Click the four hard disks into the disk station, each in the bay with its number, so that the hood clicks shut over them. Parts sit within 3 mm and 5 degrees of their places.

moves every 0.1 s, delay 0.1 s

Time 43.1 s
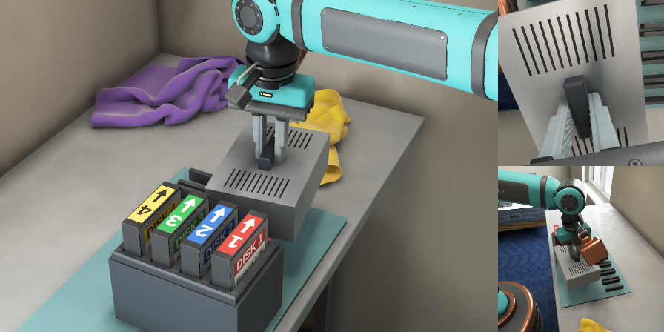C535 R510665496500600500404500529017

R489440487500464500500
R482456474500462501500
R475469461500459501500
R468482446500455500500
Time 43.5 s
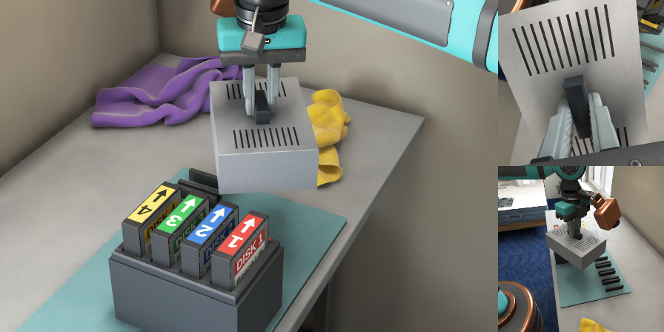C535 R505646491500600500401500485017

R464492437500451500500
R462499432500450500500
R464503434499452501500
R470505444499461501500
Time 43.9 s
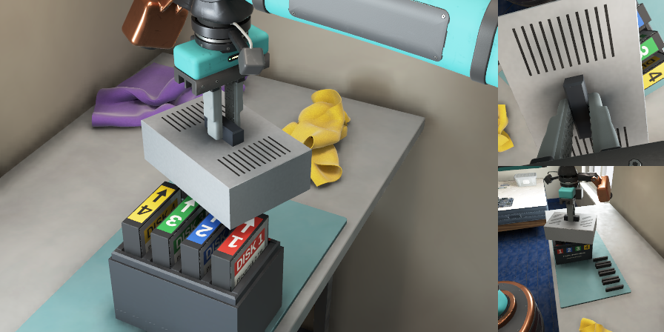C535 R494643473501600501421501438017

R478505458499471501500
R487504475499483500500
hold
hold
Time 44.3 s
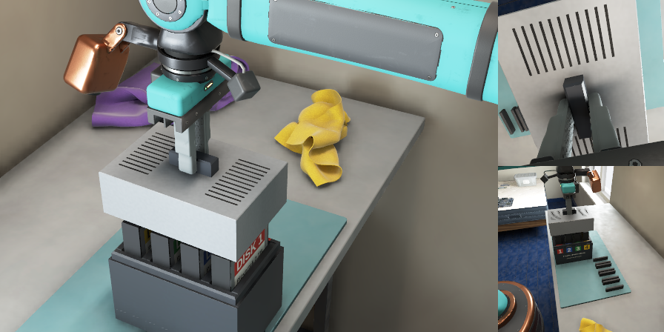C535 R485645457500600501452501412017

hold
hold
R502504500500500501500
R502510500
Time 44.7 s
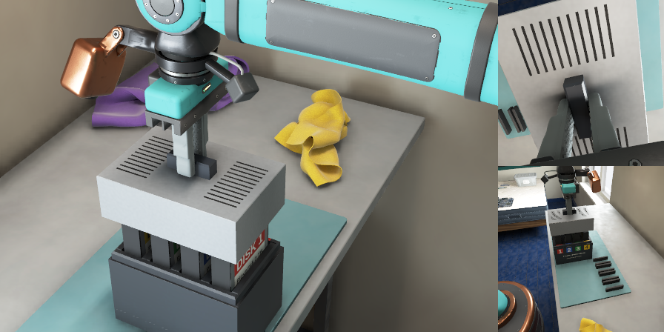C535 R485645457500600500453500412017

R502518500
R501522500
R501526499
R501525499
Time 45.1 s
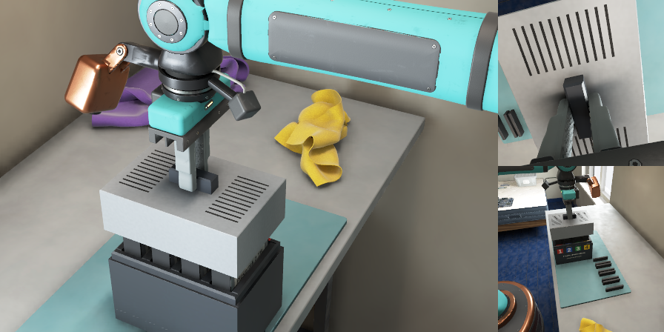C535 R485652457500600500453500412017

R501522499
R501517500
R501515500
R501513499
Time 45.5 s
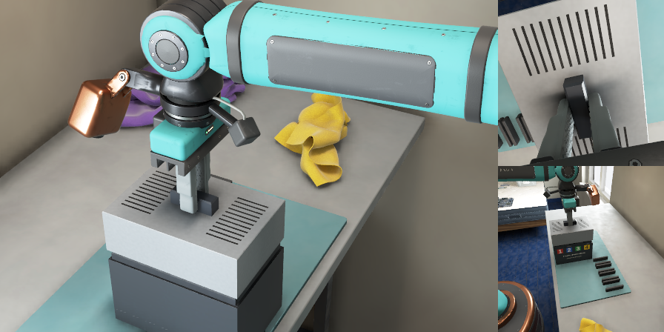C535 R485660457500600500453500412017

R501514499
R501513499
R501512499
R500514500
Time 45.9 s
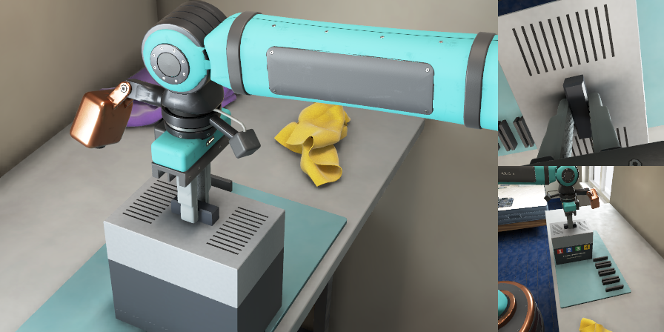C535 R485663457499600500453500412017

R501514499
R501513499
R501505499
R501497499
R501495499
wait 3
R501496499500500500519
hold
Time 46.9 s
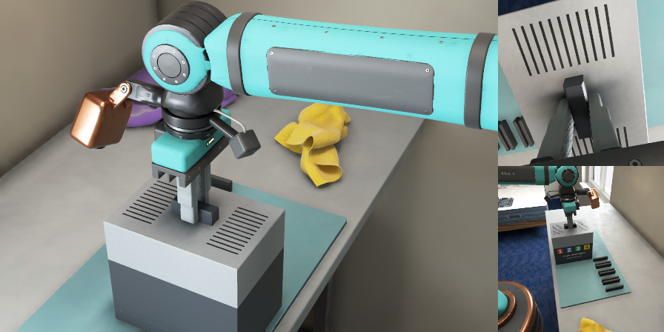C535 R485663457499600500453500412017

hold
hold
R500493500500500500540
R501482500500500500540
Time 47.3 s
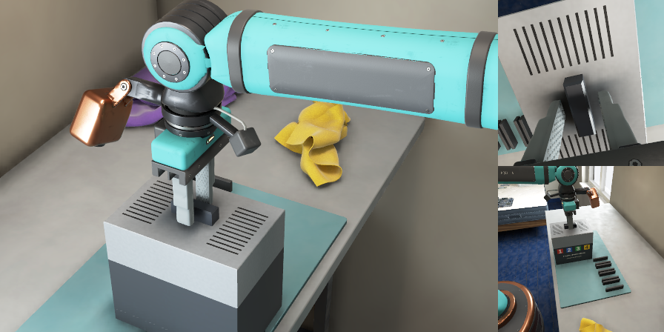C535 R485662457499600500453500412036

R501469499500500500540
R501457499500500500534
R501450499
R501449500
